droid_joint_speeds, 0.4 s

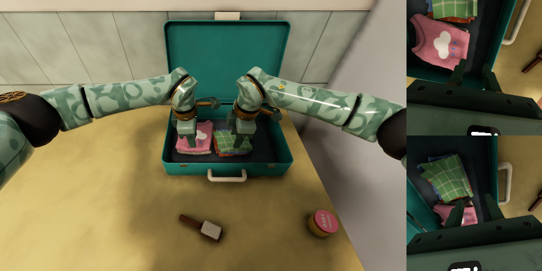R joints 82 26 -86 85 -134 97 118, 535 -108 931, 8 7 -99, -100 -2 -9, 45. L joints 86 16 -92 78 -127 91 125, 534 34 931, 8 -11 -99, -100 2 -8, 37. Torso joints 349. Base. Head 0 48. Camera 141 0 1383, 67 0 -74, 0 -100 0

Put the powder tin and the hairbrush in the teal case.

[0.00, 0.42, -0.06, 0.56, -0.07, 0.11, 0.13, 0.51, 0.02, 0.10, -0.07, 0.45, -0.09, 0.07, 0.16, 0.64, 0.000, 0.000, 0.000, 0.000, 0.00, 0.00]
